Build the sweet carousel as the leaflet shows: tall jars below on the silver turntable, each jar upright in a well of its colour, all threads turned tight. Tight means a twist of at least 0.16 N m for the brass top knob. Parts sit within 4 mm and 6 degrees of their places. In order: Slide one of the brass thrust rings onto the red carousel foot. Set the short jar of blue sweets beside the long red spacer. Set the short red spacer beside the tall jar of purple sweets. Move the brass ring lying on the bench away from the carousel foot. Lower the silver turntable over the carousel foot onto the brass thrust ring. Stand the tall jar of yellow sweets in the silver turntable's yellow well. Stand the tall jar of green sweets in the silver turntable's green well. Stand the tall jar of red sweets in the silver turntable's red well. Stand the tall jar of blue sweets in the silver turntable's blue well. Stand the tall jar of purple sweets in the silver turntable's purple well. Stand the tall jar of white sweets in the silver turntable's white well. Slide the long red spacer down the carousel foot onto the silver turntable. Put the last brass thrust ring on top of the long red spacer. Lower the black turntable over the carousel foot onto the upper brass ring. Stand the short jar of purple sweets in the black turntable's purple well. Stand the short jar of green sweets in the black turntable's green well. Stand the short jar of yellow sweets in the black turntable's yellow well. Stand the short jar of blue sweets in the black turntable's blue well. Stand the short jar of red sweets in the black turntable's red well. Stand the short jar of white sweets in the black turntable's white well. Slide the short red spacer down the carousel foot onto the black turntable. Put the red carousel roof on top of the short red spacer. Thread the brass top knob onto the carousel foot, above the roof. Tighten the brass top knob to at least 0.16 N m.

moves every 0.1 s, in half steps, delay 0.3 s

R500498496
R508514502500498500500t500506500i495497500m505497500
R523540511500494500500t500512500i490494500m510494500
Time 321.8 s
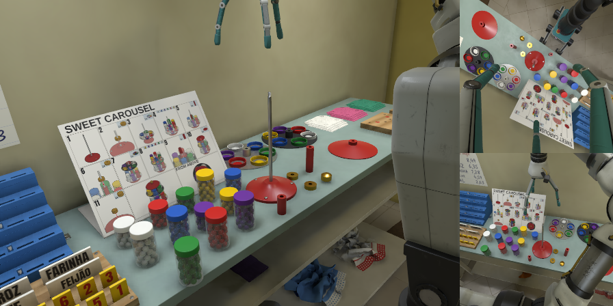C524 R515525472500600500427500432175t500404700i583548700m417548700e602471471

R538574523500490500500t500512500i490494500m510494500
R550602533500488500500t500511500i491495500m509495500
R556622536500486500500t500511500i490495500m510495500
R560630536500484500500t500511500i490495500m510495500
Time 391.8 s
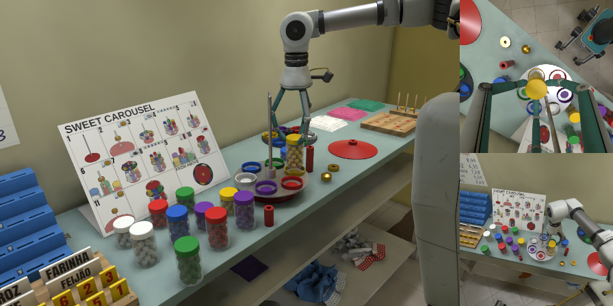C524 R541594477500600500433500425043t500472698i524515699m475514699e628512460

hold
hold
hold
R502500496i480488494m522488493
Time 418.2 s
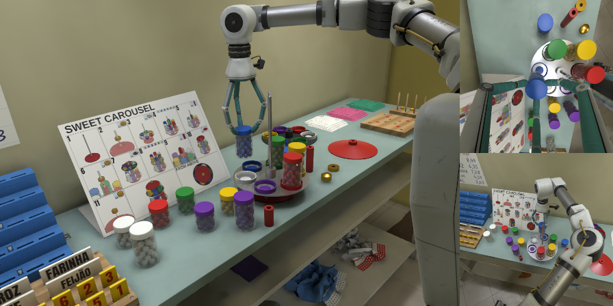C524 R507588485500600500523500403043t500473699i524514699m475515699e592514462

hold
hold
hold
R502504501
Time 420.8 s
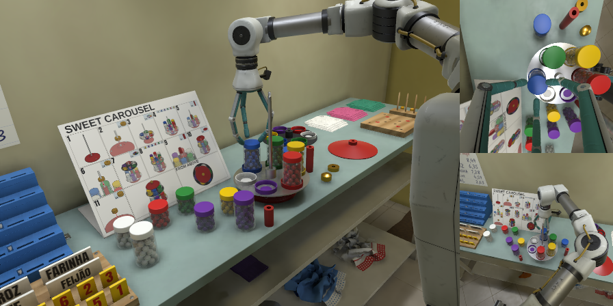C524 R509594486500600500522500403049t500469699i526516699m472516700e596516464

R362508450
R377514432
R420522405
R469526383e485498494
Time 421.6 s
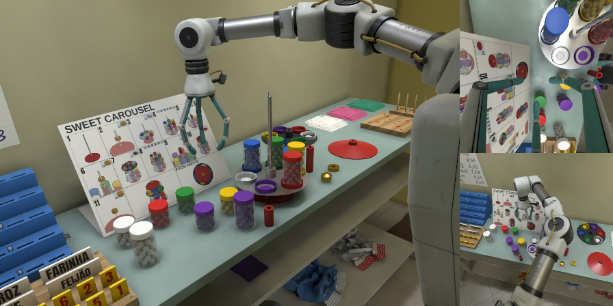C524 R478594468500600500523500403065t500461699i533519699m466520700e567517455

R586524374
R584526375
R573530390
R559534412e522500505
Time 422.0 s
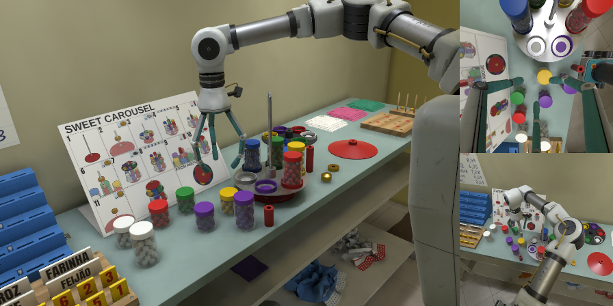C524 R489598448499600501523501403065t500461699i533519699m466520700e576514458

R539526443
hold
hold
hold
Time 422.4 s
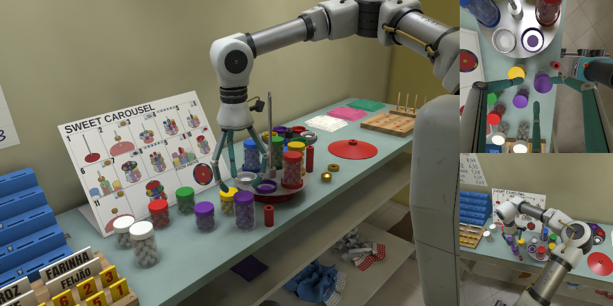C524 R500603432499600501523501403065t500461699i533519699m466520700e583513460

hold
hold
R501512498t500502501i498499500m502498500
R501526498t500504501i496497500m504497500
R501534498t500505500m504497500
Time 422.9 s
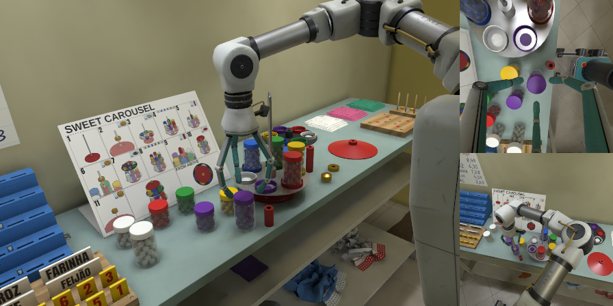C524 R502605430500600500523500403065t500461699i533519699m466520700e584512460

R501534498t500505500i496497500m505498500
R501522498t500506500i496498500m505498500
Rt500505500i496498500m505498500
Rt500505500i496498500m505497500
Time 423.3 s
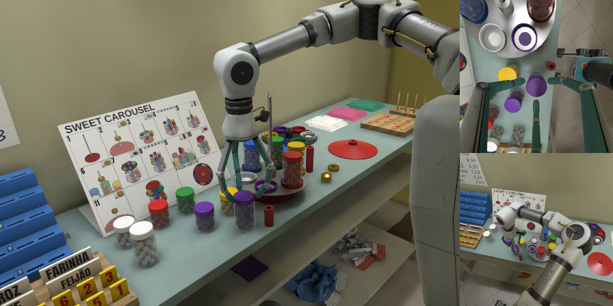C524 R502608430500600500523500403056t500465700i530517699m469517700e583514461

Rt500506500i496498500m505497500
Rt500501500i499500500m500499500
Rt500506498i492495498m508495498
Rt500512496i484490495m516490495
Rt500518495i478487493m523487493
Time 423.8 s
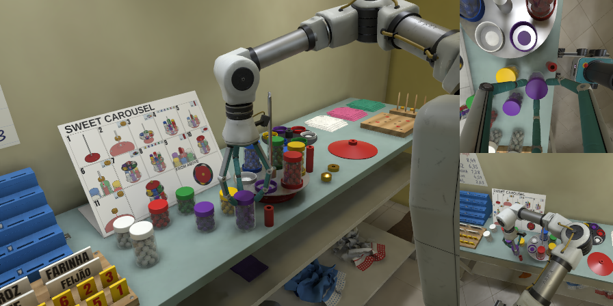C524 R502611430500600500523500403046t500472700i526515700m474515700e583515461

R500494496t500517495m522487493
R500466496
R500432500i478488493
R509402515t500515496
R521390531501500498500
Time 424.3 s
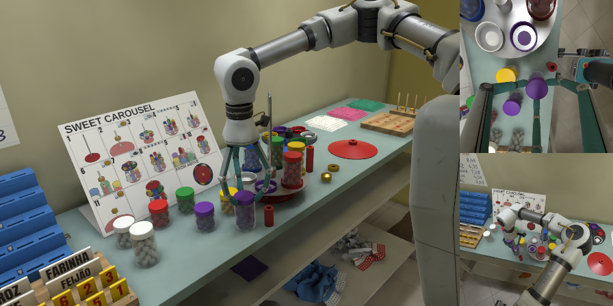C524 R502611430500600500523500403043t500473699i525514699m476515700e583515461

R539404559
R553426583e582482508
R565448601e589498511
R566464604e585504509
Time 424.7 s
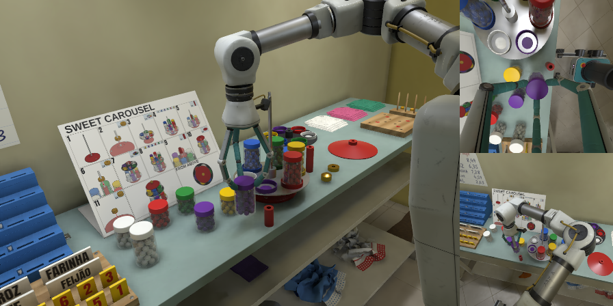C524 R503599432500600500523500403043t500474699i525515699m476515700e586511460

R555496583e566516509
R537524556501498498500e544520509
R520532529
hold
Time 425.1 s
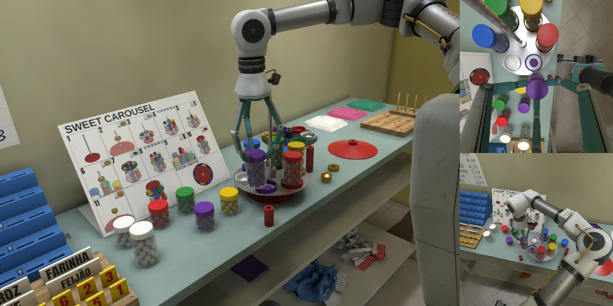C524 R512589447500600500523500403043t500474699i525515699m476515700e599509462

hold
R501500498
hold
hold
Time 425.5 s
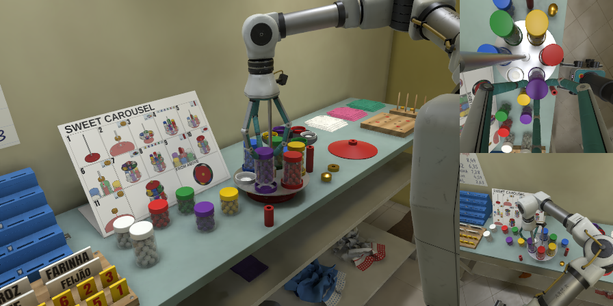C524 R517593454501600500523500403043t500474699i525515699m476515700e604511463

R501506498499502502500
R502514496m522488493
R503520497
R502522496
R501522498
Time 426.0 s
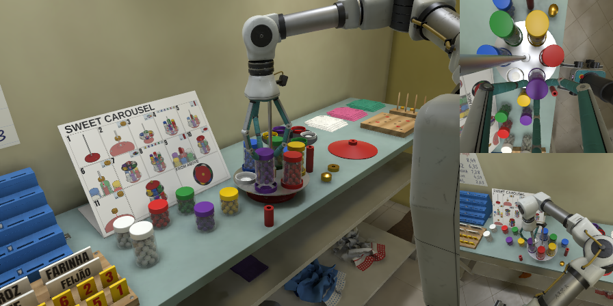C524 R517593454501600500523500403043t500474699i525515699m476515700e605511463

R499520497
R499514497
hold
hold
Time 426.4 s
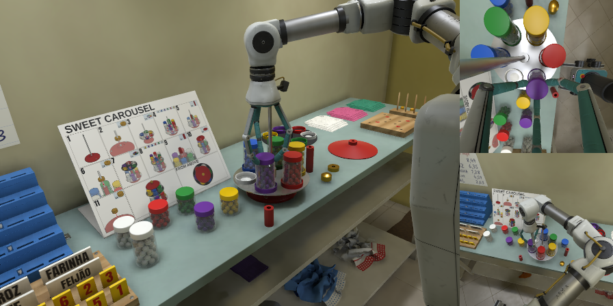C524 R517597454500600500523500403043t500474699i525515699m476515700e605513463

hold
hold
Rt500507499i488494497m511494497
R499498497500502500500t500500501i500500501m500500501
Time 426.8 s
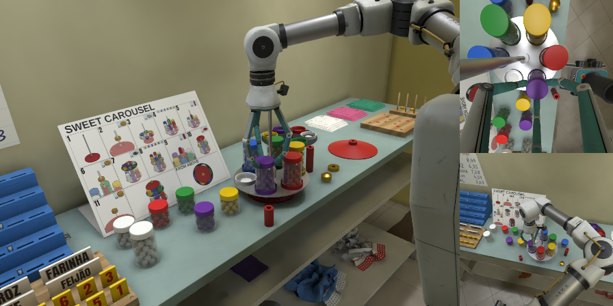C524 R517599454500600500523500403043t500474699i525515699m476515700e605514464

Rt500499500i501500500m499500500
R500492496500500500500t500499500i501501500m499501500
R497462492502498501500t500498499i501501499m499501499
R489432486t500498500i502501500m498501500
R459432464t500491500i507504500m493504500
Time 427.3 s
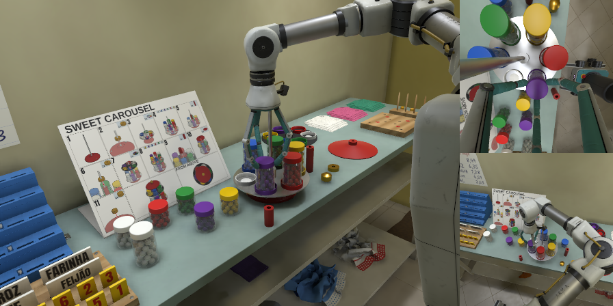C524 R517599454500600500522500402046t500472700i527515700m475516700e605514464

R427456443t500491500m492504500
R398486424t500493500m494503500e394482483
R384506416e376490478
R382514410m499500500e374496473
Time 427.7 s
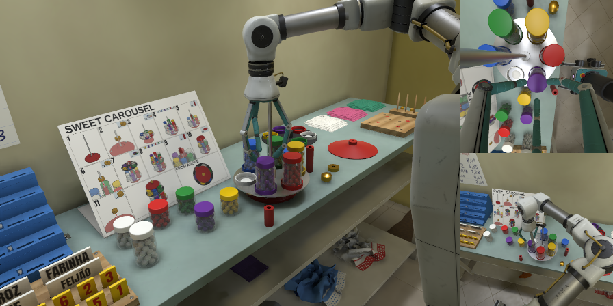C524 R516592453499600500523500403052t500468699i529517700m472517700e604511463

R383518409e372506467
R382522411e373512461
R382522411e377516456
R380522410e375518447
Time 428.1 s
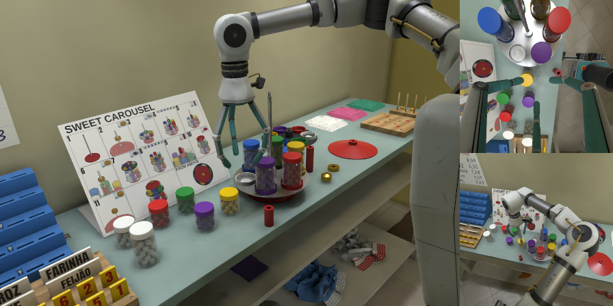C524 R499591441500600500523500403065t500461699i534520700m466520700e585508459

R380520410e379520442
R383522409t500499501e381520432
R382522411
R382522411
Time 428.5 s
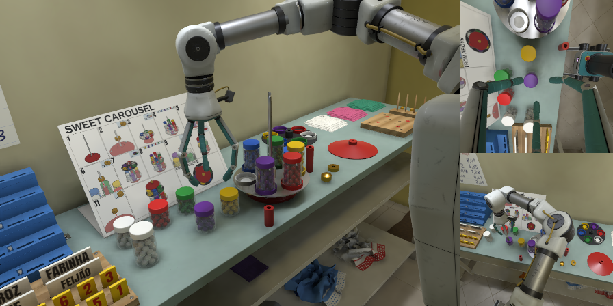C524 R480595428500600500523500403065t500461699i534520700m466520700e565510452

R384522411
R399526422
R420532438
R450526460
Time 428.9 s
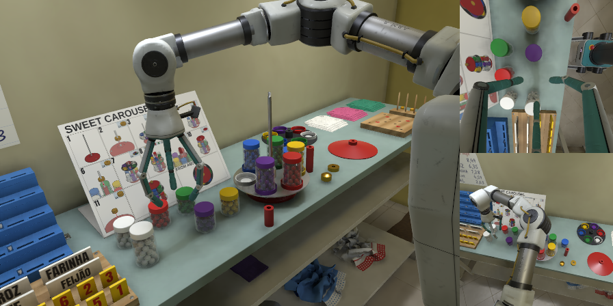C524 R462599414500600500523500403066t500460700i534520700m466520700e546513441

hold
hold
hold
R499498497
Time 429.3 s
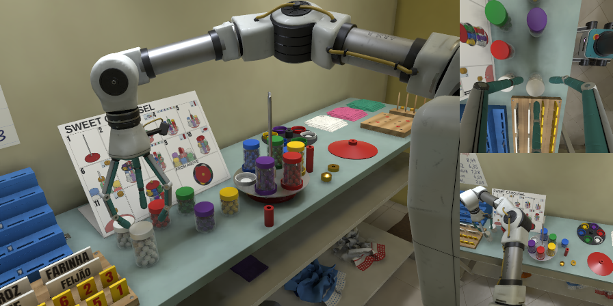C524 R448603404500600500523500403066t500460700i534520700m466520700e533519429

hold
hold
R501512498t500504500i498498500m503498500
R501526498t500506500i496497500m504497500
R501536498t500506500i496497500m504497500
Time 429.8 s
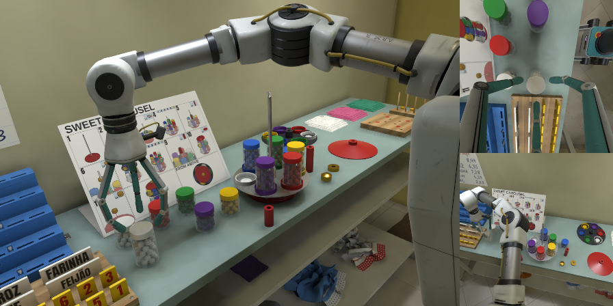C524 R446604403500600500523500403066t500460700i534520700m466520700e532519428

R499534497t500506500i495498500m505497500
R499524497t500506500i495498500m505497500
Rt500506500i495498500m505497500
Rt500506500i495497500m505497500
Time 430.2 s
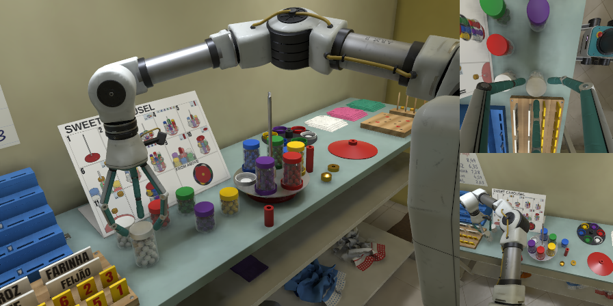C524 R446608403500600500523500403056t500466700i530517700m470518700e531521428

Rt500501500i495497500m501499500
Rt500504499i496497499m505497499
Rt500511496i488493496m513492496
Rt500518494i481489493m521488493
Rt500518495i479488493m523487493
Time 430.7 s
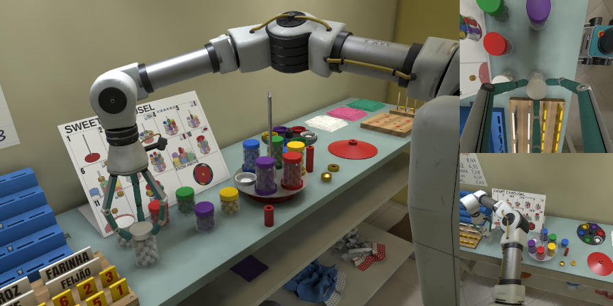C524 R446610403500600500523500403044t500473700i525515700m474515700e531523428

Rm522486492
hold
R501480498
R501448498i479488493m521486493
R509414509
R524394524
R546404549498500499500
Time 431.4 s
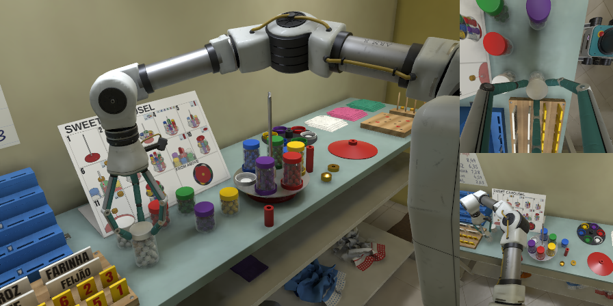C524 R446610403500600500523500403042t500474699i524515699m475515699e531523428

R568430574
R584458592
R593476600
R596482604
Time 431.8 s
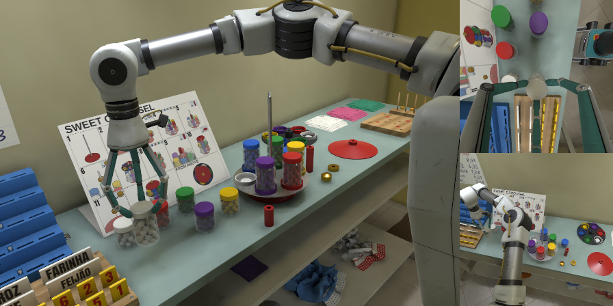C524 R449597406499600500523500403042t500474699i524515699m475515699e535515431

R596486604
R597488602e598490561
R597488602
R597488602
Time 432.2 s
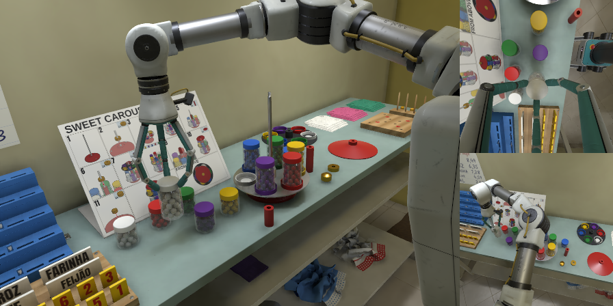C524 R462592422499600500523500403042t500474699i524515699m475515699e550512443

R596486604
R596488604
R596488604
R596488604
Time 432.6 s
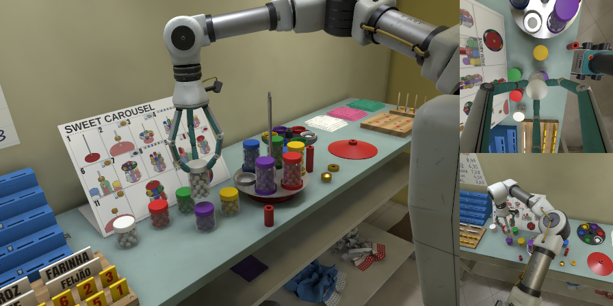C524 R478590438499600499523500403042t500474699i524515699m475515699e566510453

R594488603
R583502589
R561526564e556520516
R538538539e535518511
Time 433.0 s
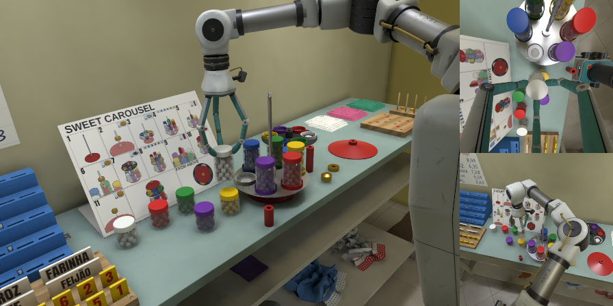C524 R493588455500600499523499403042t500474699i524515699m475515699e582511459

R517530516
hold
hold
hold
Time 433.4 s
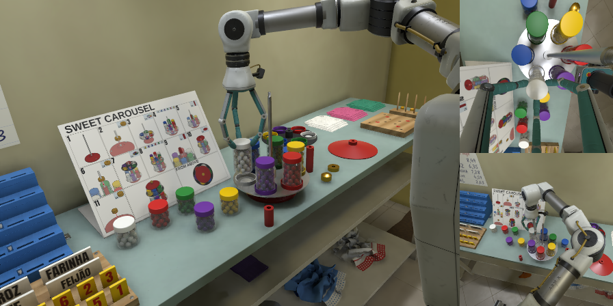C524 R504591467500600499523499403042t500474699i524515699m475515699e593513462

hold
R502506496
R502514495503500499500
R502522495
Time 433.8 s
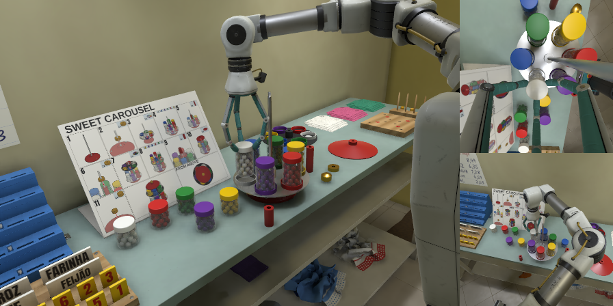C524 R505593468500600499523499403042t500474699i524515699m475515699e593514462

R500524496
R500524496
R499522497t500516496i478489493m522487493
hold
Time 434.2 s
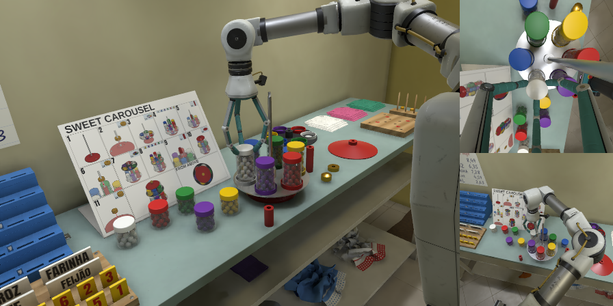C524 R505596468500600500523500403042t500474699i524515699m475515699e593514463

R501508498
hold
hold
Rt500508498i489494497m511493497
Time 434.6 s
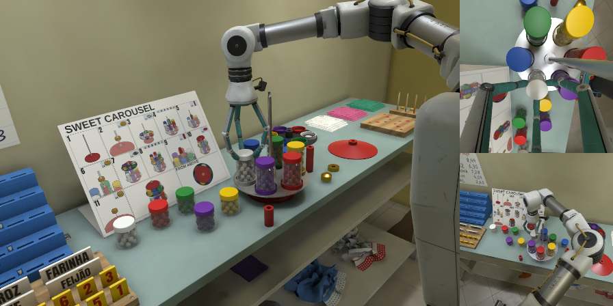C524 R505599468500600500523500403042t500474699i524515699m475515699e593516463

R502500496500502500500t500500501i500500501m500500501
R502500496500500500500t500499500i501500500m499500500
R500494496t500498500i501501500m499501500
R499466497t500498499i502501499m499501499
R499430497t500498500i502501500m498501500
R500392496t500493500i506503500m495503500
R500368496i504502500m496502500
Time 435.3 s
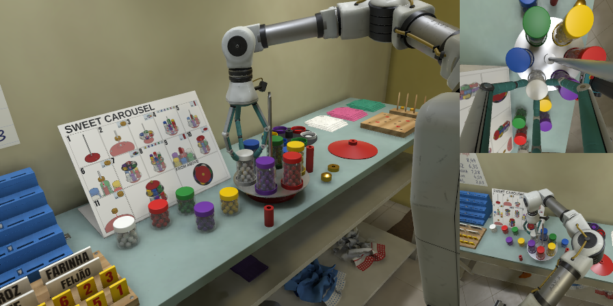C524 R505600468500600500523500403047t500472699i526516700m473516700e593516463

R500358496i503501500
R499354497t500498500i501500500e496442479
R500352496e493438475
R502356501
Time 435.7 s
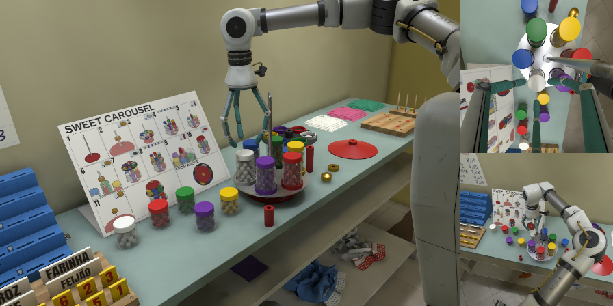C524 R505587468500600500523500403057t500466699i530518699m469518700e594511462

R511376525500500500500
R521406551
R535460579
R549510592
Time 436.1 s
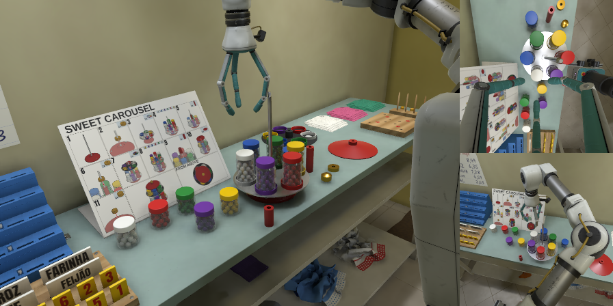C524 R505564468500600500523500403059t500464699i531518699m468519699e593501458

R568548589
R584568577
R599574557
R610578542
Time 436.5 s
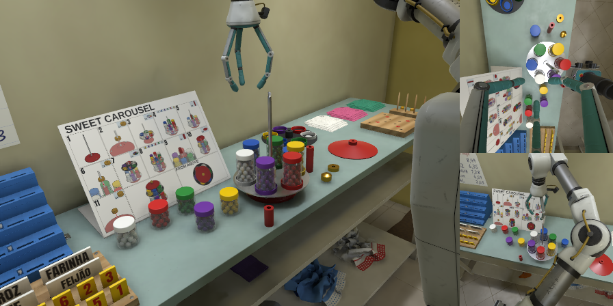C524 R509554478500600500523500403059t500464699i531518699m468519699e594499458

R614578533e609544511
R617578528e607544506
R617576528e607546500
R616578525e603546495
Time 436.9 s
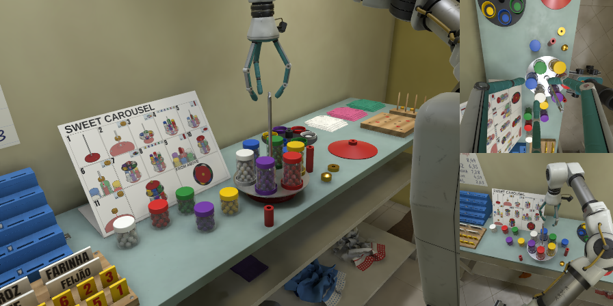C524 R523566490500600500523500403059t500464699i531518699m468519699e607506461

R609582525e595548492
R600590522e585554492
R576598516e564550493
R552606510
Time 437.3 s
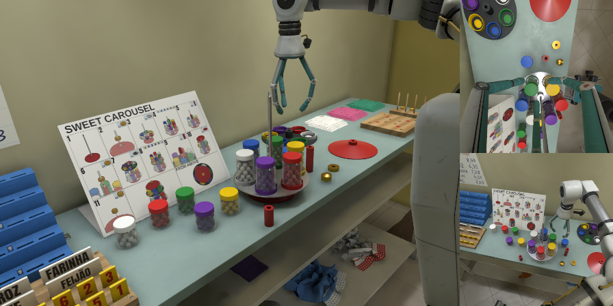C524 R542578495500600500523500403059t500464699i531518699m468519699e625513461

R529602504
R513592499
R505564498
hold
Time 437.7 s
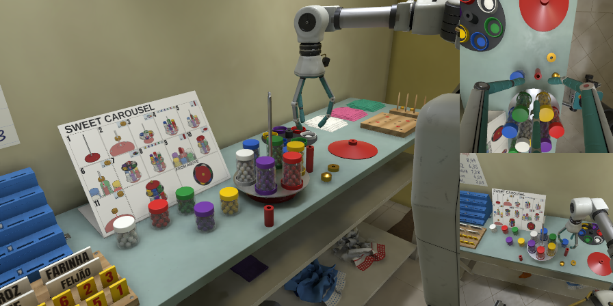C524 R555594498500600500523500403059t500464699i531518699m468519699e636520460

hold
hold
hold
R500510496t500502500i498499500m502498500
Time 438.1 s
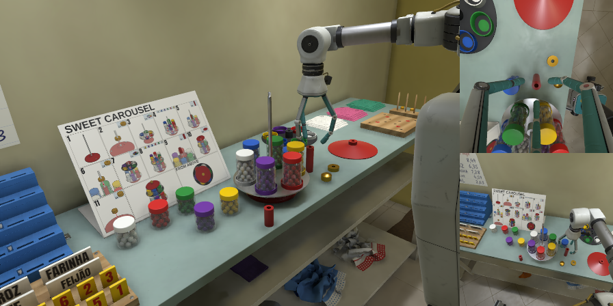C524 R557606499500600500523500403059t500464699i531518699m468519699e637525461

R500522496t500504500i496498500m504497500
R500530496
R499530497t500504500i496497500m504498500
R499520497t500504500i496497500m504498500
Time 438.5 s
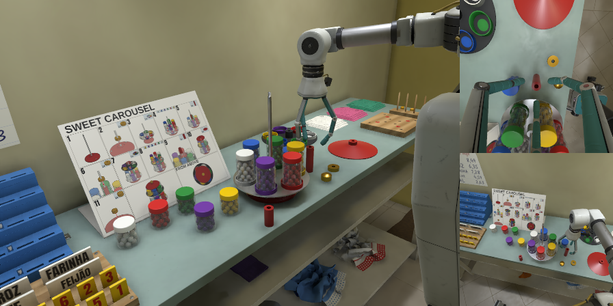C524 R557607499500600500523500403058t500465699i530518699m469518699e638525461

Rt500504500i496497500m504498500
Rt500504500i496498500m504498500
R500498496t500504500i496498500m504498500
Rt500504500i496498500m504497500
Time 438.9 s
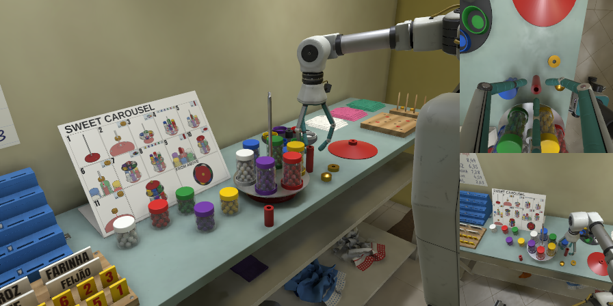C524 R557612499500600500523500403046t500470699i525514699m474515699e637526461

Rt500504500i496498500m504497500
Rt500504500i496498500m504497500
Rt500504500i496498500m504498500
Rt500504500i496498500m504498500
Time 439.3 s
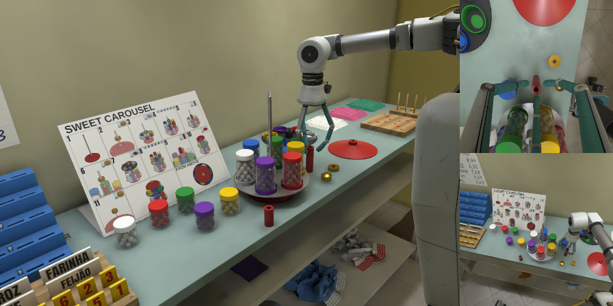C524 R557612498500600500523500403035t500475699i520512699m479512699e637527461

Rt500504500i496498500m504498500
Rt500504500i496498500m504498500
Rt500504500i496498500m504498500
R499492497t500499500i501500500m501500500
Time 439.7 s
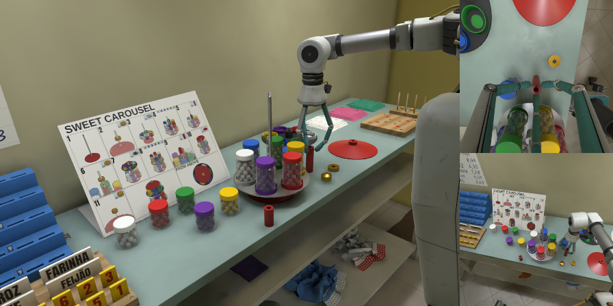C524 R557612498500600500523500403024t500480699i516509699m484509699e637527461

R499464497t500503499i495496498m506497498
R499430497t500508497i489493495m512493495
R499394497t500512496i484491494m516491494
R500372496t500510497i487493495m512493495e499458493
R500362496t500510497i486492495m513493495
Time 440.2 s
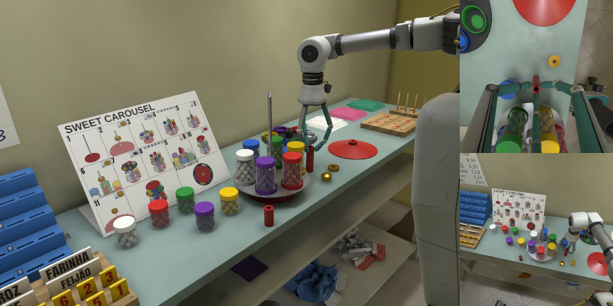C524 R557611498500600500523500403021t500482699i514508699m486508700e637526461

R498358495t500511497i485491495m514492495
R491358490
R481360483
R467364470
